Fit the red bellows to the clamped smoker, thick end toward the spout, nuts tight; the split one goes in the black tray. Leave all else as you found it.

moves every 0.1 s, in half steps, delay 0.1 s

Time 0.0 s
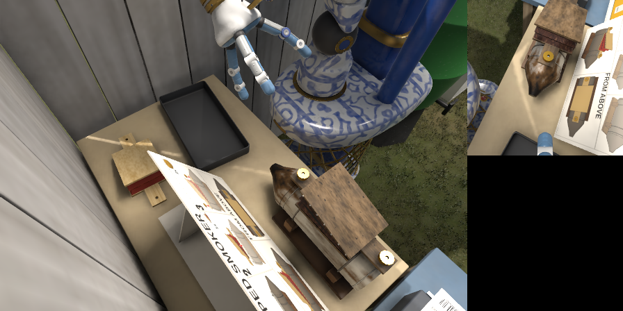C557 R515598356558564449422524442142t500418647i571541647m429541647e552536418

hold
R500494500
R500482500e500482500
R500466500e500464500
R500454500e500456500
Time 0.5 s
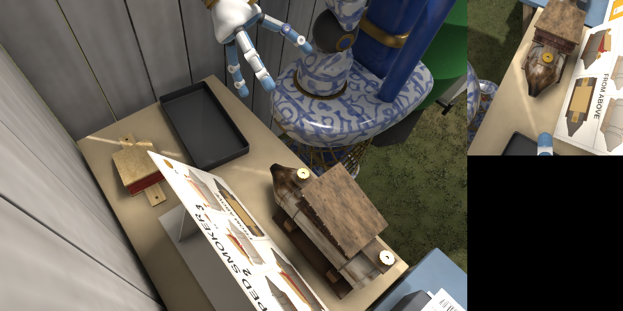C557 R515595356558564449422524442142t500418647i571541647m429541647e552535418

R500448500e503458501
R500452500e503460501
R500460500e500460500
R500462500e500460500
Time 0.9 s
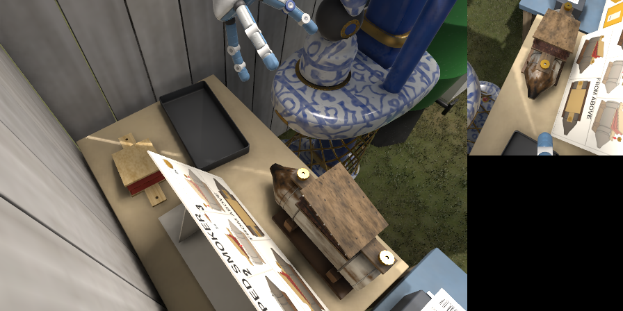C557 R515584356558564449422524442142t500418647i571541647m429541647e552525418

R500464500e500460500
R500474500e497462499
hold
hold
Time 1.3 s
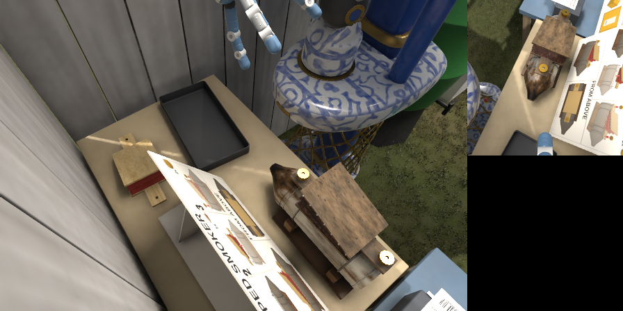C557 R515578356558564449422524442142t500418647i571541647m429541647e552517418

hold
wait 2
Rt500504500i497498500m503498500
Rt500509500i492495500m508495500
Rt500512500i490494500m510494500
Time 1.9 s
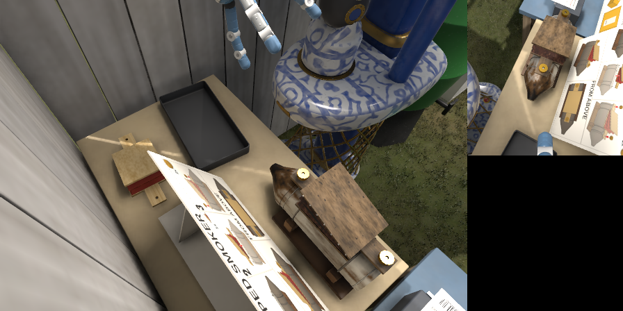C557 R515578356558564449422524442142t500420647i569540647m431540647e552516418

Rt500510500i491495500m509495500
Rt500507500i491495500m509495500
Rt500506500i491495500m509495500
Rt500505500i491495500m509495500
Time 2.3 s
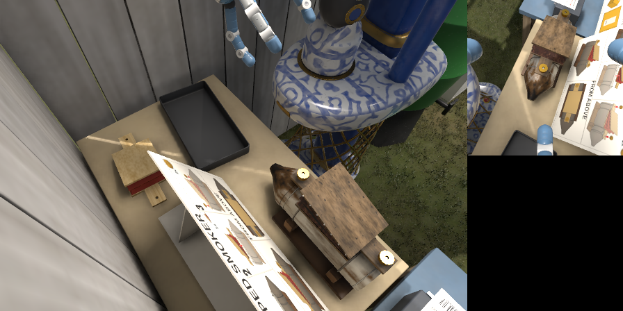C557 R515578356558564449422524442116t500433647i557533647m443533647e552516418

R500500500502500499500t500506500i491495500m509495500
R501502497505502497500t500507500i491495500m509495500
R502504492509504496500t500508500i490495500m510495500
R503508486517506493500t500508500i490494500m510494500
